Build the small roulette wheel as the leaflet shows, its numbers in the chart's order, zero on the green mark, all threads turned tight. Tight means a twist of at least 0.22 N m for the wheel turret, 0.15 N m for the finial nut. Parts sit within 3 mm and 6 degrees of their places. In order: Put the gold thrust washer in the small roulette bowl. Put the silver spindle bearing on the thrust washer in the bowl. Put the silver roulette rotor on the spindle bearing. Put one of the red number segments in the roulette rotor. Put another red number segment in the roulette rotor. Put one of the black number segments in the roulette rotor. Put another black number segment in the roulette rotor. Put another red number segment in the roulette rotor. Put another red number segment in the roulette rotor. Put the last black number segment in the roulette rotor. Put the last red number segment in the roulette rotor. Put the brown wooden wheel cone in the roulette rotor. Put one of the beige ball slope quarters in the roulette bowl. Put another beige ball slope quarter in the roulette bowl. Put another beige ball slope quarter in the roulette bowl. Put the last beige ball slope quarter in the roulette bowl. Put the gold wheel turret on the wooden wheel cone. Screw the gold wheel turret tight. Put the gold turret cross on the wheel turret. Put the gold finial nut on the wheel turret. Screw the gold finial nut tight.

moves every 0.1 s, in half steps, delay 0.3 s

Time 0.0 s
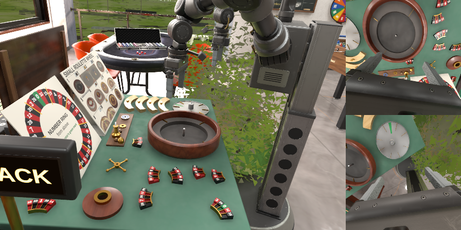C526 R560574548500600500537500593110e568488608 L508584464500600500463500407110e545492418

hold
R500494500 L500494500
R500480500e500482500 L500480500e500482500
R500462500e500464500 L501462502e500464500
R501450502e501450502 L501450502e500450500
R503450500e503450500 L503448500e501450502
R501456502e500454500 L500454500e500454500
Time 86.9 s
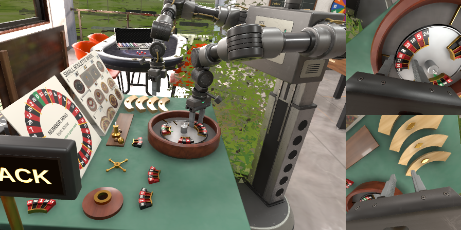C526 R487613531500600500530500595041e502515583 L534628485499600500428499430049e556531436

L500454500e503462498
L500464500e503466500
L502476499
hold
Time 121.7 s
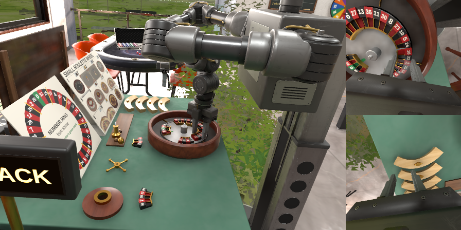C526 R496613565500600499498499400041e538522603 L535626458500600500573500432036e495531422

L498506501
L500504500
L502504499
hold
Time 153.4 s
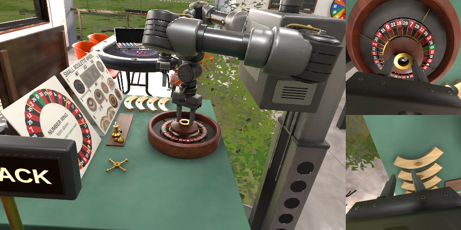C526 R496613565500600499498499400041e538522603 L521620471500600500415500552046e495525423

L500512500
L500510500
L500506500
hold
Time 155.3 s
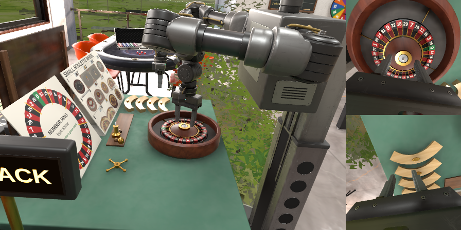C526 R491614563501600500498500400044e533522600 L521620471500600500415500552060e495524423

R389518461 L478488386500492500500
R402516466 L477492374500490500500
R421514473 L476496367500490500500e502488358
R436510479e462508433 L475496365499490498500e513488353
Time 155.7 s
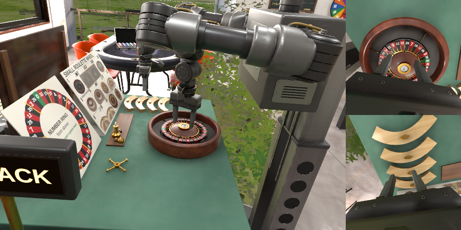C526 R469618556501600500498500400044e519525586 L517615456500600500412500548060e493520411

R456514487 L475496365499490498500e526490347
R474516494 L474496367500490500500e540496349
R490518497 L476496367500490500500e552496350
R497514500 L476496370500490500500
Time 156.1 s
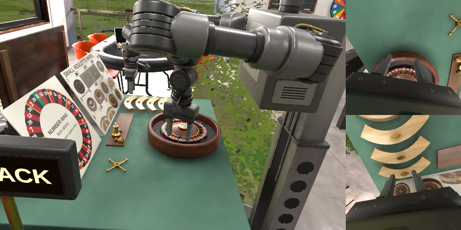C526 R454621551501600500498500400044e508528570 L512614430500600500409500542060e493518383

L477496379500490500500
L479498392498490501500
L483498411497492500500
L486498429
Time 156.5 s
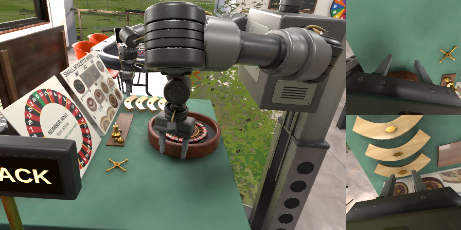C526 R451624550501600500498500400044e505530565 L507614404500600501407500536060e502518353

L489498454500496500500
L495498472
R500500500 L498498487
hold
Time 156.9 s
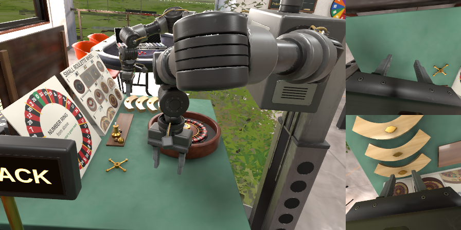C526 R451624550500600500498500400044e505530565 L504613387500600500405500531060e515519334

hold
hold
hold
R498504501
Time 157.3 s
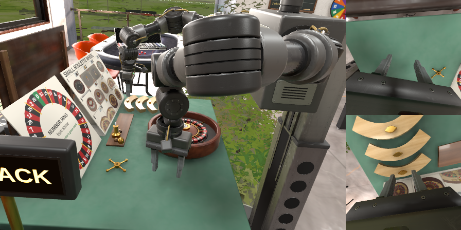C526 R451624550500600500498500400044e505530565 L504613384500600500405500530060e518519331

R497512502
R493526505
R492534506
R492536506
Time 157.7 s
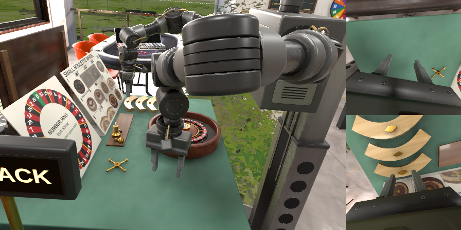C526 R451624550500600500498500400044e505530565 L504613384500600500405500530060e518519331

R495532503
R498524501
R499516498
R500508500
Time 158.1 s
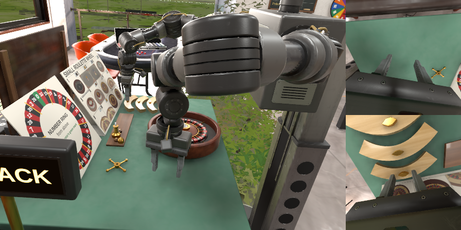C526 R450631552501600500498500400044e504535562 L504613384500600500405500530060e518519331

hold
R500500500
hold
hold
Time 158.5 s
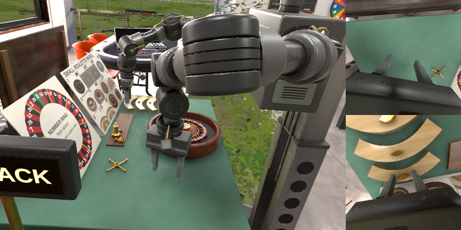C526 R449634551500600500497500400044e504537561 L504613384500600500405500530060e518519331

R500500500500498500460
R500500500500498500460
R500498500500500500460
R500498500500500500468
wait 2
R502496499
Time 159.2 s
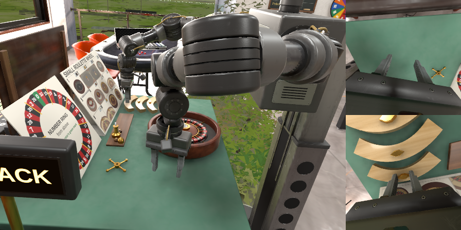C526 R449634551500600500498500400031e504537561 L504613384500600500405500530060e518519331

R502488499
R503472498
R505454494
R514440478
R527430459
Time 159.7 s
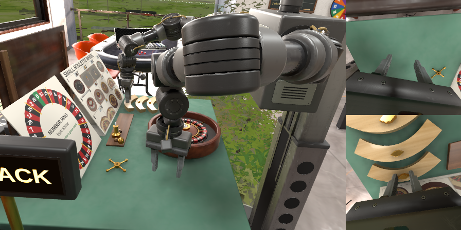C526 R449633551500600500498500400031e504537561 L504613384500600500405500530060e518519331

R541432434
R555440412
R563456396e502460499
R569470390e496460483
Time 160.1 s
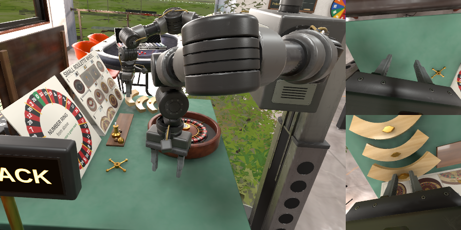C526 R451624549500600500498500400031e505529565 L504613384500600500405500530060e518519331

R572484384499502498500e489476471
R574492383e485486462
R571496383e481482445
R572496384e478482432
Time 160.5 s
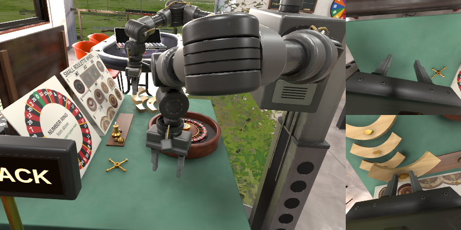C526 R463613528499600500498500400031e506521565 L504613384500600500405500530060e518519331

R572496384e478490425
R571496386500500500500e479500419 Le498492504
R569498390e481504415
R562498401e486498419
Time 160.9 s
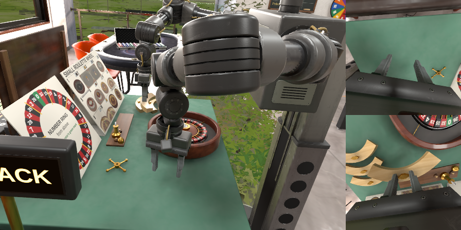C526 R478612505500600500497500400031e502518555 L504613384500600500405500530060e518519331

R553498416e492488420
R542496431e497478431
R533500450
R521508468
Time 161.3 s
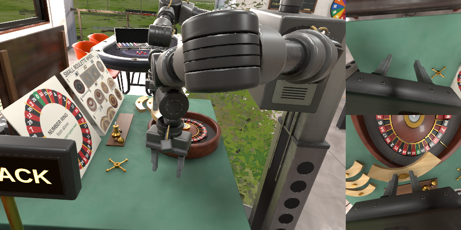C526 R491611484500600500497500400031e499518538 L504613384500600500405500530060e517518331

R510514483
R504514495
R500510500
hold
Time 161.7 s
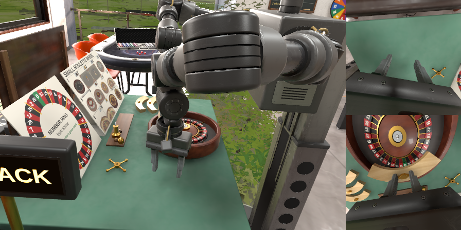C526 R498612473500600500497500400031e498516527 L504613384500600500405500530060e517518331

hold
hold
R496504501
R486510500
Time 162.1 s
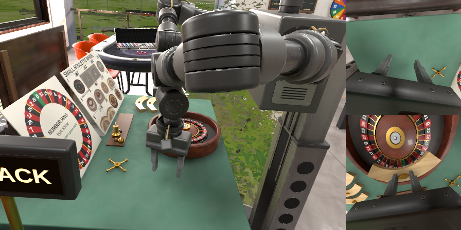C526 R498614472500600500497500400031e498518526 L504613384500600500405500530060e517518331

R474518499
R467524499500498500500
R473526500
R483526500
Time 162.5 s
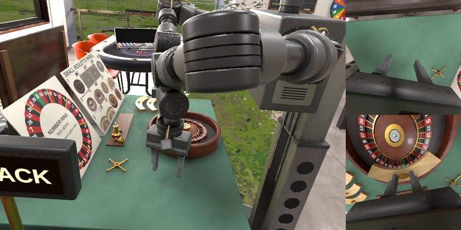C526 R496615472500600500497500400031e498518526 L504613384500600500405500530060e517518331

R493524500
R498522501
R500520500
R500518500
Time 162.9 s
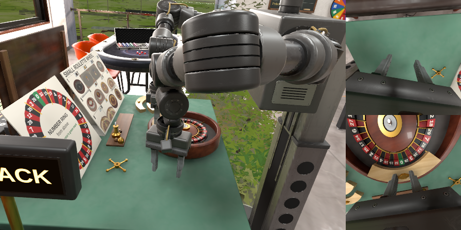C526 R492620472500600500498500400031e497522525 L504613384500600500405500530060e517518331

R500514500
R500508500
R500504500
hold
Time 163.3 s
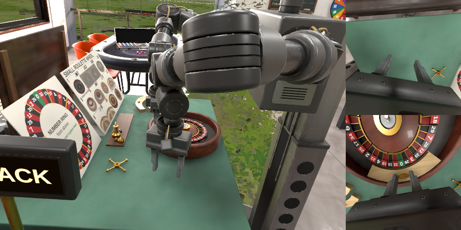C526 R491625472500600500498500400031e497525524 L504613384500600500405500530060e517518331

hold
hold
R500500500500500500513
hold
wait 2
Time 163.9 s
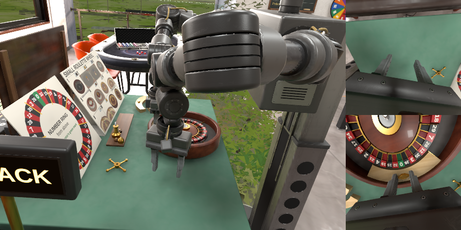C526 R491625472500600500498500400031e497526524 L504613384500600500405500530060e517518331

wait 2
R501490502
R501480502
R500468503
R499464508
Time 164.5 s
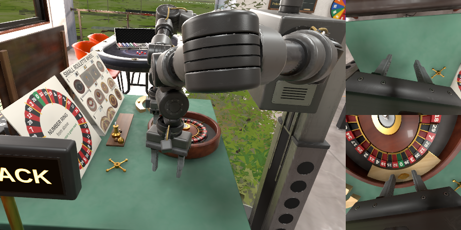C526 R491625472500600500498500400044e497526524 L504613384500600500405500530060e517518331

R495468528
R492476550e503472549
R487486578e506478574
R483492600e511484588
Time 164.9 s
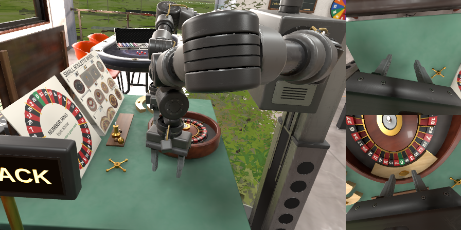C526 R491620472500600500498500400044e497523526 L504613384500600500405500530060e517518331

R481500622e518494608
R478504631e525492615
R478510638
R477510639500498500500
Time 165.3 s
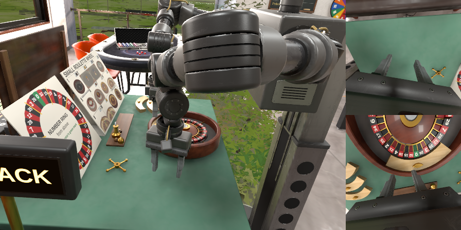C526 R489617483500600500498500400044e499519539 L504613384500600500405500530060e517518331

R477510639
R477508637
R479508626e544498579
R481508614e542498569
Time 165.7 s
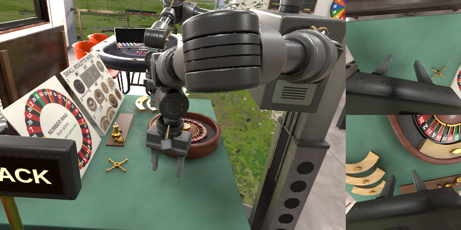C526 R485618512500600500499500400044e505518561 L504613384500600500405500530060e517518331

R484506595e533500550
R487506575e524500534
R492510550e515504521
R495514531
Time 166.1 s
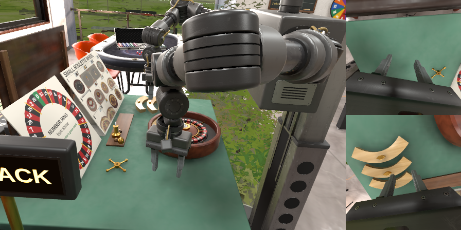C526 R481620535500600500499500400044e513518578 L504613384500600500405500530060e517518331

R498516514
R501514504
hold
hold
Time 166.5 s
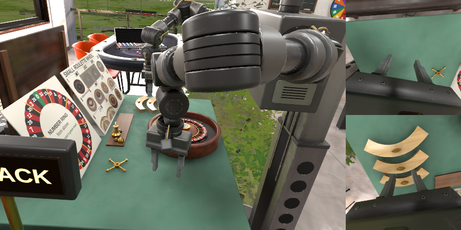C526 R478622549500600500499500400044e517519584 L504613384500600500405500530060e517518331

R499500498
hold
hold
R501504502
R501512502
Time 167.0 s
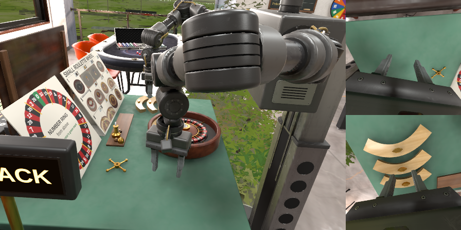C526 R478624550500600500499500400044e517520584 L504613384500600500405500530060e517518331

R502526503e501526504
R505536504500502500500e502542506
R505538504
R502534503
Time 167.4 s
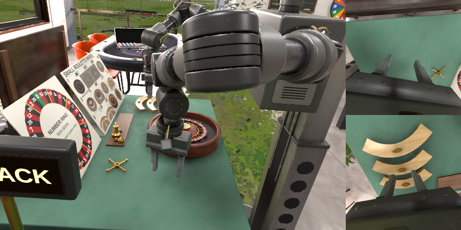C526 R479625550500600500499500400044e517521584 L504613384500600500405500530060e517518331

R500524500
R502516499
hold
hold
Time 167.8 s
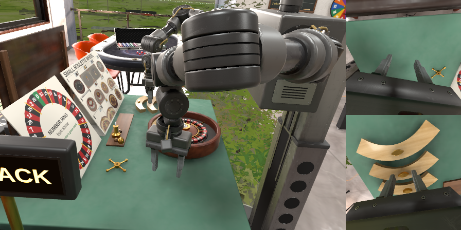C526 R479633551500600500498500400044e517528584 L504613384500600500405500530060e517518331

hold
hold
hold
R500500500500500500460
R500500500500500500460
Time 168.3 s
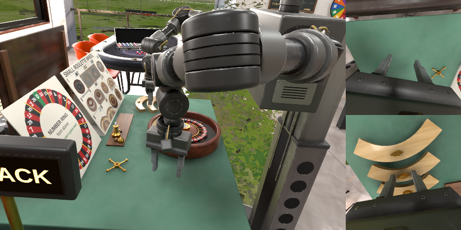C526 R479634551500600500498500400044e517529584 L504613384500600500405500530060e517518331

R500500500500500500460
R500500500500500500460
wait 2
R500496500
R500488500
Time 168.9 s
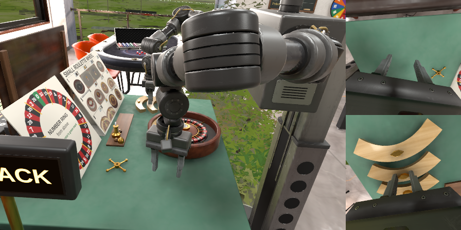C526 R479634551500600500498500400031e517529584 L504613384500600500405500530060e517518331

R500472500
R500454500
R500436500
R502424499
R506428491500506500500
